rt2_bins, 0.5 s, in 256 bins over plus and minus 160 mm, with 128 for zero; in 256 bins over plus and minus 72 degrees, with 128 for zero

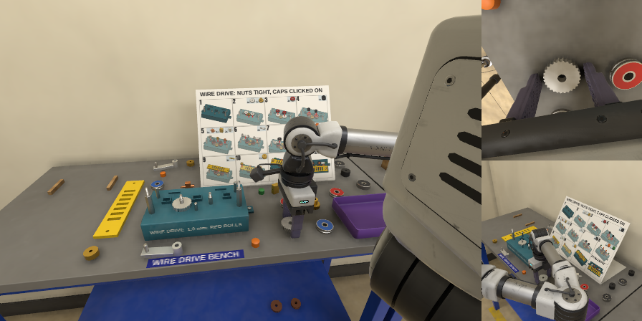R 553 21 12, 0 0 -100, 100 0 0, 57. Base. Camera 143 184 412, 88 -9 -47, -11 -99 -1

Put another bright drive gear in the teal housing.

0 128 128 128 128 128 128 176 128 128 128
